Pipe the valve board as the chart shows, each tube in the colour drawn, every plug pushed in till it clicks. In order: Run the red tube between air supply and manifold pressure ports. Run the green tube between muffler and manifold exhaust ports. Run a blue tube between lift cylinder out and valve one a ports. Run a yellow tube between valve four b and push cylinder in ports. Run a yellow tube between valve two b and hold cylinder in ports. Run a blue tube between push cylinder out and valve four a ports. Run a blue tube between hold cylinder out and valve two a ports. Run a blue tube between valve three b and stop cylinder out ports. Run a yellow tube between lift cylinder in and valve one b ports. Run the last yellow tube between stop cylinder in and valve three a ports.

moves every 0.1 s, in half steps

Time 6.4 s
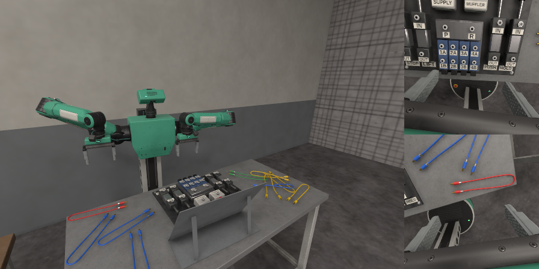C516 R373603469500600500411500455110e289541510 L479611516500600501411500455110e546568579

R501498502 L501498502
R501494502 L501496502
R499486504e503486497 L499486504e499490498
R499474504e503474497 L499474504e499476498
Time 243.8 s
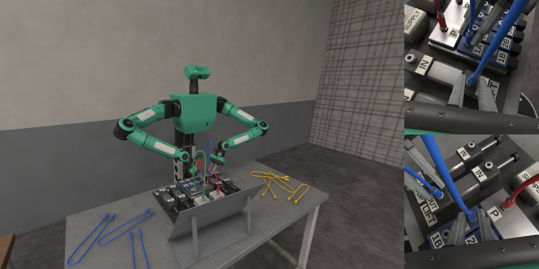C516 R504658526562578511517500401028e395567498 L516659544456578455429500570028e618594614

hold
hold
L505490509
R501498502 L514474519
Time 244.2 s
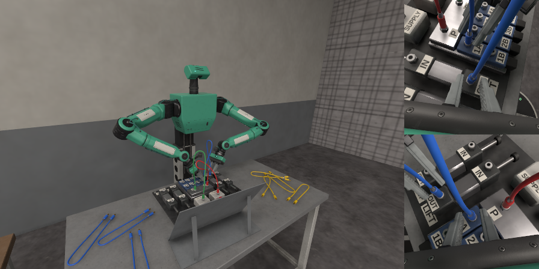C516 R504658525562578511517500401028e394566498 L517658545456578455429500570028e618594614

R499494503 L522450524
R497494503 L524426528e532442515
R495494504 L519408521
R495494504 L507396510
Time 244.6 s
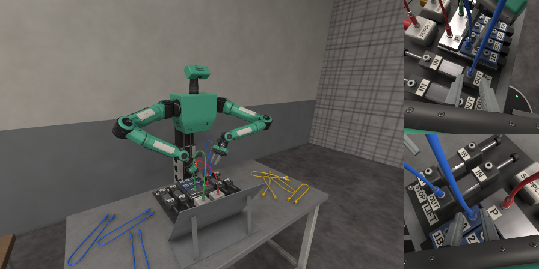C516 R503657526562578511517500401028e394565498 L521641549456578455428500570028e624583618

R496494501 L504402501501496504500
R496494501 L513420494505488511500
R494492502e501486497 L522450491508482518500
R494490502 L528480489510478524500
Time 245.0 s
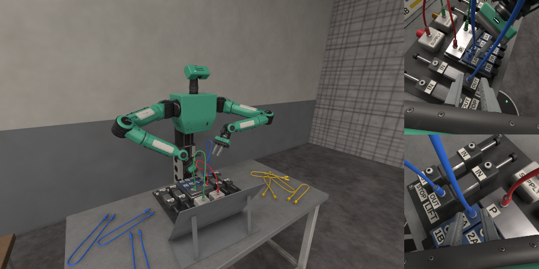C516 R502656525562578511517500401028e393564498 L524626547453575453422490562028e628573620

R496490501 L531500486510474526500
R494490502 L531506484510474526500
R494490502 L531508484510474526500
R492492500 L531508484510474526500
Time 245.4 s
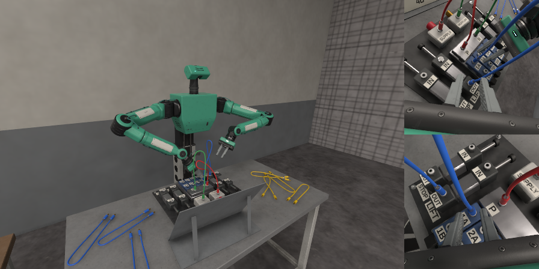C516 R501654525562578511517500401028e391562499 L531628544449570450416470544028e630578628

R492490500 L533506484510474526500
R492488502 L531506486510474526500
R492488502 L531504486510474526500
R492488500 L531506486510474526500
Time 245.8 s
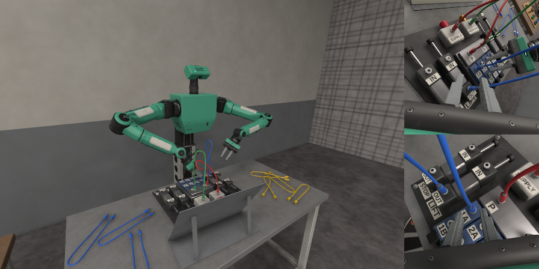C516 R499652525562578511517500401028e389560499 L538629540446564445417450524028e631582636

R494486500 L533506484510474526500
R494486502 L533506484510474526500
R494486502 L533506484510474526500
R494484502 L531504484510474526500
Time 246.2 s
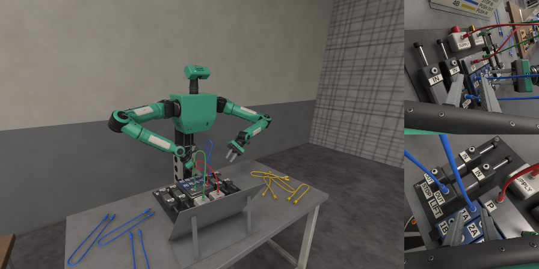C516 R498649525562578511517500401028e387557500 L545631536445558439426433504028e631585642

R494484502 L533506485510474526500e498508515
R496482501 L533504484510474526500e498510515
R499482503 L533506484510474524500e496516514
R499482503 L533506484512474526500
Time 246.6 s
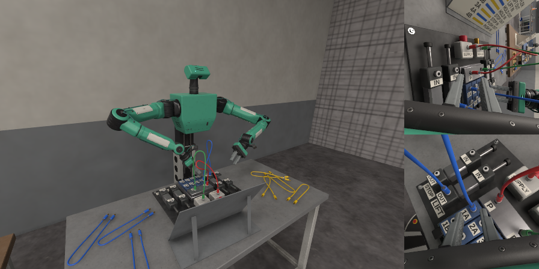C516 R497645524562578511517500401028e386554501 L552633532448552433441421484028e631588645

R499484503 L533506485510474526500
R501482502 L533506485510474526500
R501482502500502500500 L533506485510474526500
R501482502 L534506483510474526500
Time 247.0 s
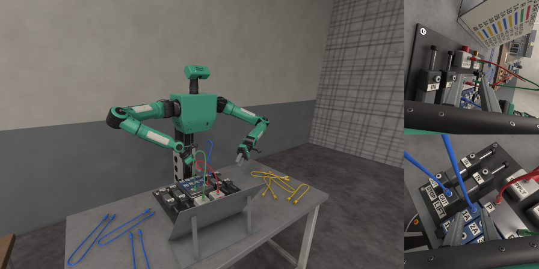C516 R497642524562578510516501401028e385552502 L560634528451548427462413468028e630592649

R500484500499502503500 L534506483510474524500
R501486497499504503500 L534506483510474524500
R501488497499506503500 L533506485510474526500
R501490497499506503500 L533506485510474526500
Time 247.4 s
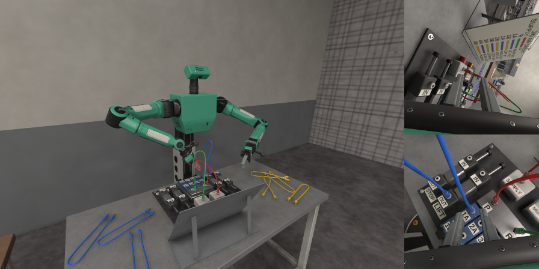C516 R497639523561579508513500401028e384551502 L568636524457545422487411456028e628597651

R501492497499504503500 L533506485512474526500
R499494498499504503500 L535508485512474526500
R501496497499504504500 L535508485510474526500
R502496499501506504500 L535508485510474524500
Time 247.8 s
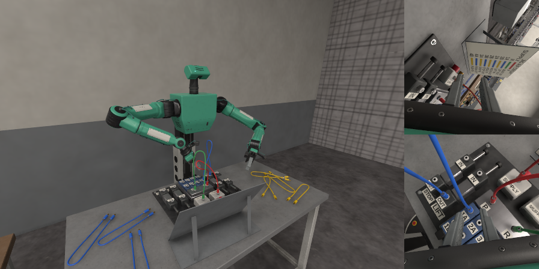C516 R498638523559581506510500400028e385551502 L575638520464545418513416448028e625602653

R502496499499506503500 L535506485510474524500
R500496500499504503500 L533506485510472526500
R499496498499504503500 L535508485510472526500
R501496497499504503500 L535508485510474526500
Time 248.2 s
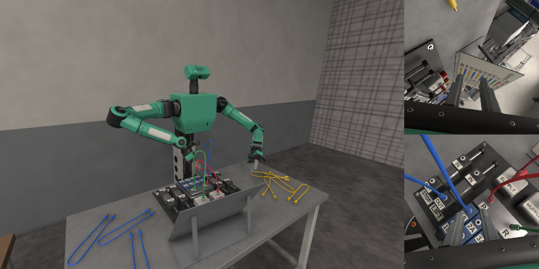C516 R498637522558582503506500400028e385551501 L583640517472545415540425447028e621609653

R501498497501504502500 L535508485510474526500
R501496497501504502500 L535508485512474526500e486520490
R503496497498504501500 L534508487512474524500e486518488
R505496494 L536506487510474524500
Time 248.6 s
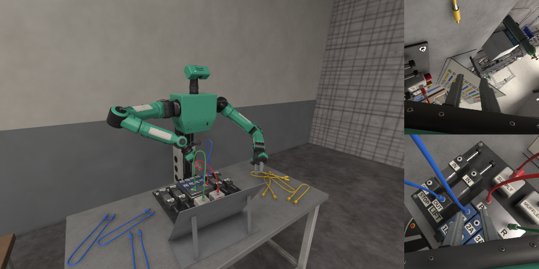C516 R499637521557582501503499400028e386551501 L591642513480548415563439451028e618613652

R505498494498502501500 L534508487510474526500
R504498492 L535508485510474526500
R505498494498500501500 L535508485510474524500
R505498494 L534510487512474524500
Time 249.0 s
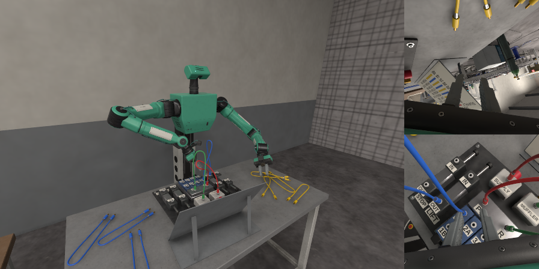C516 R500637519556583500503498400028e387551500 L598644510487551415582457461028e615618649

R505498494497500499500 L534510487512472526500
R505498494497500499500 L534508487510472526500
R505498496 L534508487510474526500
R505498496498500501500 L534508487510474526500
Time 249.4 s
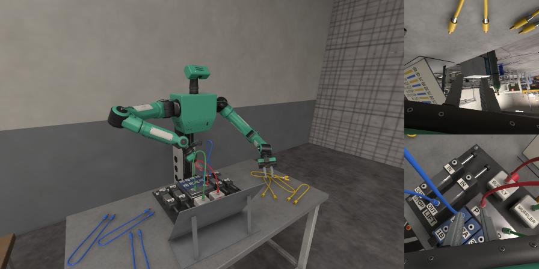C516 R501637517557582499503497400028e388551500 L606646507493556418594478476028e611621645

R503498497 L536508487510474524500
R503498497497498499500 L536510487512474524500
L529518487512476524500
R502500499 L523536487508480518500
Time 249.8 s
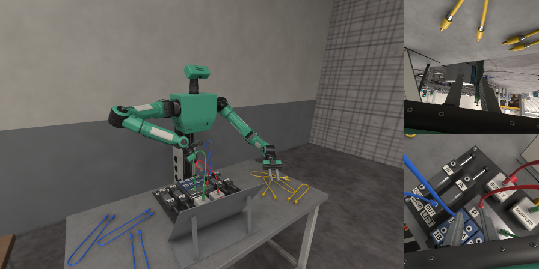C516 R501637516557582499504496400028e388551500 L613650503497562422600496493028e608623640

R502498499 L515548487504486511500
R502498499 L508546491502494506500
R502498499497500499500 L501532496
hold
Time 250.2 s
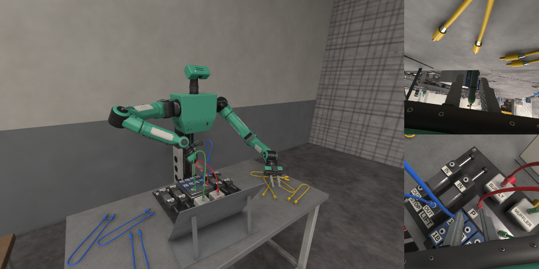C516 R502637515557582498504495400028e389551500 L614659501498563422600501497028e605625636

hold
hold
hold
L501514502
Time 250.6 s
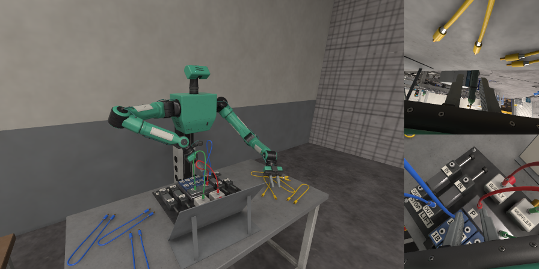C516 R502637515558582498504495400028e389551500 L614659501498563422600500497028e605625636

L503530501
L501542502
L500544500
L501540502
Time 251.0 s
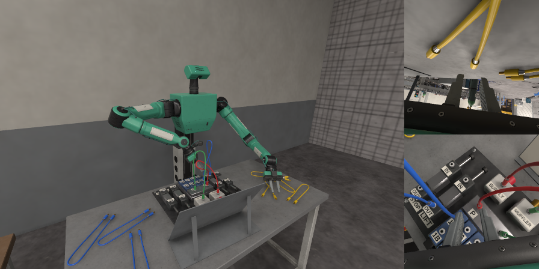C516 R502637515558582498503495400028e389551500 L614669501498563422600500497028e603627636

L501532502
L501528502
L501524502
L499514503
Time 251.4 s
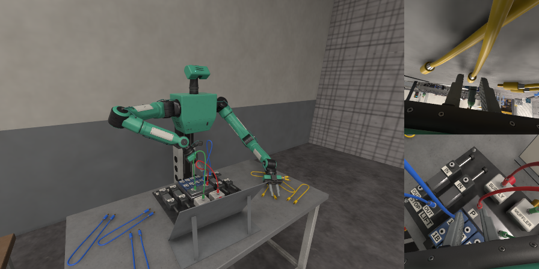C516 R502637515558582498504495400028e389551500 L615675501498563422600500497028e601628635

hold
hold
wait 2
L501498502500500500472
hold
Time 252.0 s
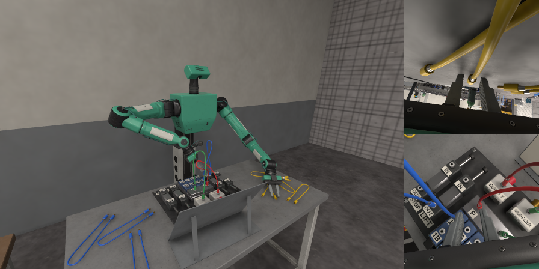C516 R502637515558582498504495400028e389551500 L615675501498563422600500497024e601628635

hold
hold
L499496503
L499486503
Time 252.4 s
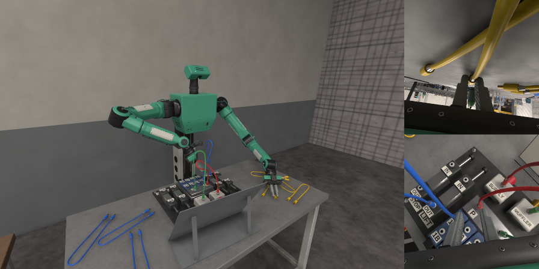C516 R502637515558582498504495400028e389551500 L615675501498563422600500497013e601628635

L498476501
L497464499
L495454497
L495448497
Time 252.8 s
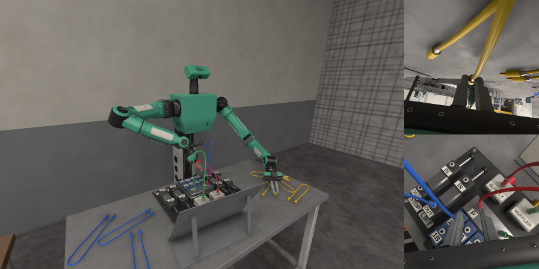C516 R502637515558582498504495400028e389551500 L614667500498563422600500497013e602627635

L494444495
L493434490
L489426487
L486416483
